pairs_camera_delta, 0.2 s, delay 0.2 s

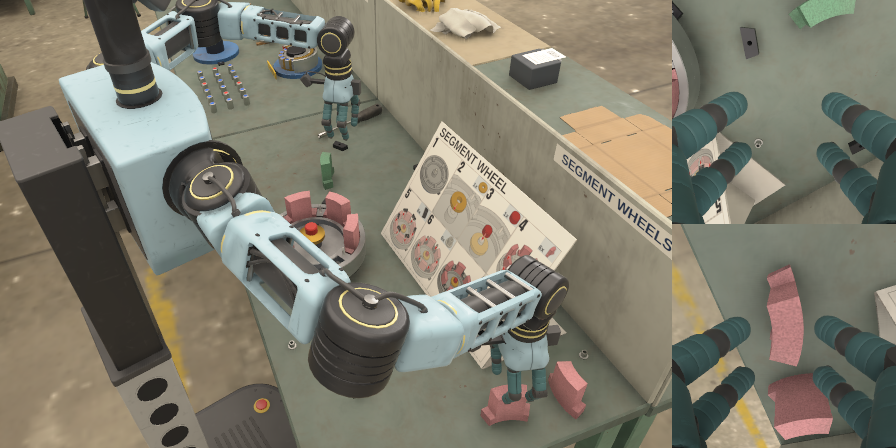R 285 251 924, 7 75 65, -9 -65 76, 38, tips 18 -28 131, 19 26 131, -19 27 131, -19 -28 131. L 15 -229 1358, 7 75 65, 34 -63 70, 44, tips 19 30 131, 19 -30 131, -19 -30 131, -19 31 131. Base. Camera 919, -7 -75 -65

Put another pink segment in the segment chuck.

R: position x=+4 y=+23 z=+22 rotation rx=+0.0 ry=+0.3 rz=+0.4 grip=+2 thumb thumb_x=+0 thumb_y=+0 thumb_z=+1 index index_x=+0 index_y=+2 index_z=+0 middle middle_x=+0 middle_y=+1 middle_z=+0 ring ring_x=+0 ring_y=+0 ring_z=+0 | L: position x=+0 y=+0 z=+0 grip=+1 thumb thumb_x=+0 thumb_y=+0 thumb_z=+0 index index_x=+0 index_y=+0 index_z=+0 middle middle_x=+0 middle_y=-1 middle_z=+0 ring ring_x=+0 ring_y=+0 ring_z=+0
